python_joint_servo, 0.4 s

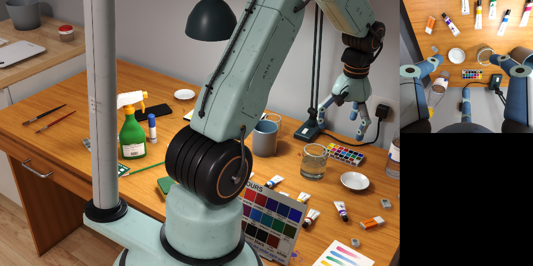R joints 12 23 101 2 49 -71, 472 -99 963, 0 0 -100, 53 84 0, 97, tips 0 -56 147, 48 28 147, -49 28 147. Torso joints 271. Base. Camera -567 -359 1615, 68 48 -56, 57 -82 -1
arm.servo_j([0.204, 0.406, 1.755, 0.041, 0.846, -1.236])
arm.gripper.move(0.097)
arm.move_thumb(0.000, -0.056, 0.147)
arm.move_index(0.048, 0.028, 0.147)
arm.move_middle(-0.049, 0.028, 0.147)
torso.move(0.271)
base.move(0.000, 0.000, 0.000)

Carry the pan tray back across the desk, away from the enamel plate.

finish()
